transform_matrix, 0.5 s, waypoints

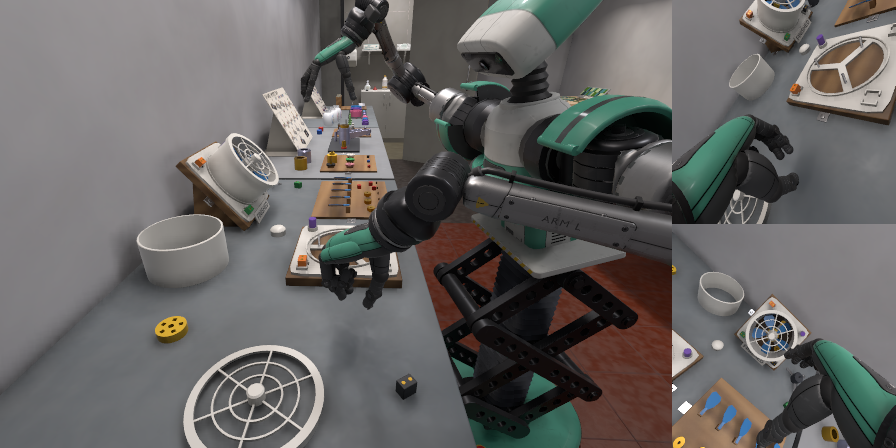R 441 -250 1157, 0 0 -100, 100 0 0, 96, tips 15 -12 123, 21 106 124, 4 106 125, -13 107 122, -28 104 102. L 455 262 931, 1 -1 -100, -71 70 -2, 25, tips 15 -27 125, 24 -67 126, 7 -67 126, -10 -40 66, -21 -39 60. Camera 523 656 1237, -9 -90 -43, -99 11 -1
right matrix: 0.000 1.000 -0.001 0.441 1.000 0.000 0.001 -0.250 0.001 -0.001 -1.000 1.157; gripper: 0.096; thumb: 0.015 -0.012 0.123; index: 0.021 0.106 0.124; middle: 0.004 0.106 0.125; ring: -0.013 0.107 0.122; little: -0.028 0.104 0.102
left matrix: -0.701 -0.713 0.015 0.455 -0.713 0.701 -0.012 0.262 -0.002 -0.019 -1.000 0.931; gripper: 0.025; thumb: 0.015 -0.027 0.125; index: 0.024 -0.067 0.126; middle: 0.007 -0.067 0.126; ring: -0.010 -0.040 0.066; little: -0.021 -0.039 0.060

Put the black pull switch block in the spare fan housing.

right matrix: 0.000 1.000 -0.001 0.442 1.000 0.000 0.000 -0.250 0.000 -0.001 -1.000 1.157
left matrix: -0.915 -0.403 -0.005 0.408 -0.403 0.915 -0.003 0.363 0.006 0.000 -1.000 0.921; ring: -0.010 -0.041 0.066
